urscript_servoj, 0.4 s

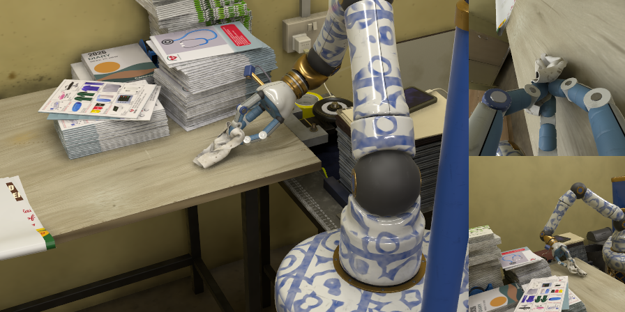R joints 68 42 7 101 52 80 36, 422 -243 802, 55 71 -44, -27 -35 -90, 3, tips 0 -7 146, 9 5 147, -9 7 147. Torso joints 359. Camera -121 1049 1648, 33 -77 -54, -93 -37 -4
servoj([1.1789, 0.7311, 0.1269, 1.7598, 0.9146, 1.3956, 0.6301])
rq_move(249)
set_thumb([0.000, -0.007, 0.146])
set_index([0.009, 0.005, 0.147])
set_middle([-0.009, 0.007, 0.147])
set_torso([0.359])

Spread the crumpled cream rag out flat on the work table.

servoj([1.1978, 0.7456, 0.1134, 1.7284, 0.8938, 1.4273, 0.6292])
rq_move(255)
set_thumb([0.000, -0.001, 0.143])
set_index([0.004, 0.002, 0.144])
set_middle([-0.004, 0.002, 0.144])
